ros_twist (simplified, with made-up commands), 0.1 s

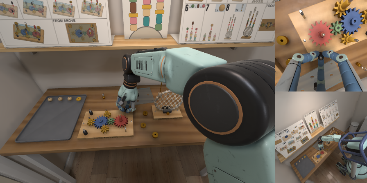R 499 247 45, -8 19 -98, 77 64 6, 10, tips 0 -14 146, 11 6 146, -12 6 146. Base. Head -3 42. Camera 105 206 518, 74 -4 -67, -5 -100 0

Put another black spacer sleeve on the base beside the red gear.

twist: {linear: {x: -0.001, y: 0.004, z: -0.024}, angular: {x: 0.00, y: 0.00, z: 0.00}}
gripper: {position: 0.000}
thumb: {thumb_x: 0.000, thumb_y: 0.000, thumb_z: 0.000}
index: {index_x: 0.000, index_y: 0.000, index_z: 0.000}
middle: {middle_x: 0.000, middle_y: 0.000, middle_z: 0.000}
cmd_vel: {linear: {x: 0.000, y: 0.000}, angular: {z: 0.00}}
head: {pan: 0.00, tilt: 0.00}
